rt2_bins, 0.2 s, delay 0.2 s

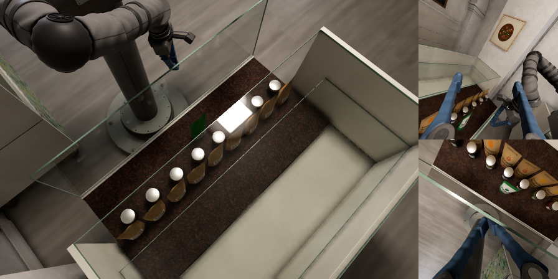R 300 77 347, 11 10 -99, 71 -71 1, 0. L 370 289 619, 63 -77 -7, -71 -61 36, 124. Camera 821 -224 1204, -25 24 -94, 65 76 2

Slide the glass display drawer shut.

0 156 130 128 133 121 118 255 128 128 128 128 128 128 0
